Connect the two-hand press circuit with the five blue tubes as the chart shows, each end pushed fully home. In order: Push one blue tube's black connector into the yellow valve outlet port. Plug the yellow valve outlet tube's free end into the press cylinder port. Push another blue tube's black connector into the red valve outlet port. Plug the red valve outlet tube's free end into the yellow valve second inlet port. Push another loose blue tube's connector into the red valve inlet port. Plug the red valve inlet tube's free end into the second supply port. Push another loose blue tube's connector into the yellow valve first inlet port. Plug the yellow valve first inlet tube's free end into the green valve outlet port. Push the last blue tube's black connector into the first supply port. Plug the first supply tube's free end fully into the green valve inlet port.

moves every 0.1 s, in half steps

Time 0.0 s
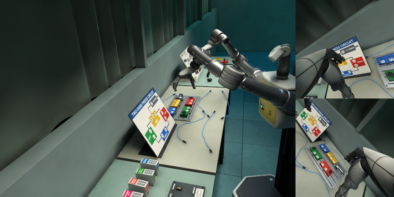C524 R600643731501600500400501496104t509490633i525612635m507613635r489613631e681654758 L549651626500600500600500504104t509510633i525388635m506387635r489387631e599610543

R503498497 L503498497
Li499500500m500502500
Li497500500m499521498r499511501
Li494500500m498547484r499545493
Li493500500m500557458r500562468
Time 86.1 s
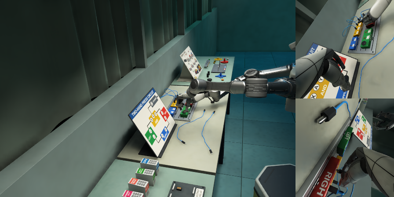C524 R562712710425531559437497422000t517535622i520555624m507549568r489547561e696678728 L544690621478597486555500416012t516469622i518429624m507453580r489457571e633628548

R504508499t502521491
Rt502521492
Rt502522491
Rt501522491
Rt501522491
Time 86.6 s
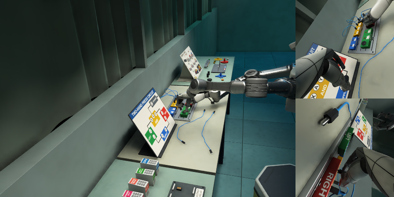C524 R562713709425531559437497422000t517535622i520554624m507549568r489547561e696679727 L544690621478597486555500416012t516469622i518429624m507453580r489457571e632628548

Rt501522491
R504500501t501522491
R506502500t501522491e499502496
R508506501t501522491e501506496
R508512501t501521491e502512494
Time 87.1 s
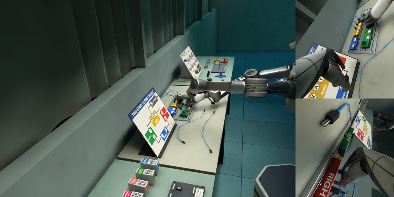C524 R563713709425531559437497422000t517535622i520554624m507549568r489547561e696679728 L544690621478597486555500416012t516469622i518429624m507453580r489457571e632627548

R508516501t501521491e501516492
R506516502t501521491e499516489
R504518501t501521491e500516487
Rt501521492e499514489
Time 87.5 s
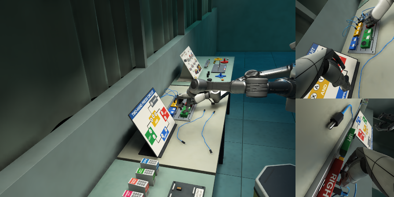C524 R563715709425530559437497422000t517535622i520555624m507549568r489547561e696681727 L544690621478597486555501416012t516469622i518429624m507453580r489457571e632627548

Rt501521492
Rt502522491i504480486
Rt502522491
Rt501515495i503486491
R504506501t500503499i500496498
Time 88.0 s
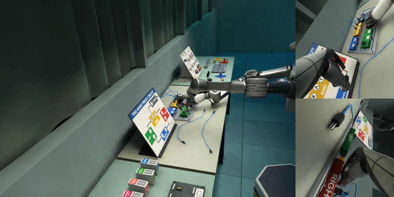C524 R563715709425531559437497422000t517535622i520555624m507549568r489547561e696681727 L544690621478597486555500416012t516469622i518429624m507453580r489457571e632627548

R506502502t500499500i499500500
R506496502t500499500i500501500
R507492504t500499500i500501500
R506492506t500498500i500501500
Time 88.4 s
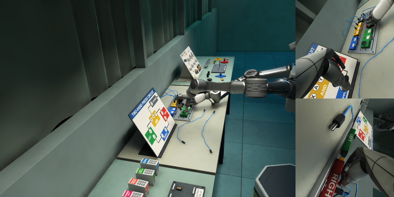C524 R563716710425531559437497422003t517534622i519557624m507549568r489547561e697680728 L544690621478597486555500416012t516469622i518429624m507453580r489457571e632628548

R506492506t499496500i499503500
R506492506t499493500i499509499m500498503r500498504
R507494504t499496500i498513499m500499504r500499506
R508494501t500499500i499512499m500499508r500499506
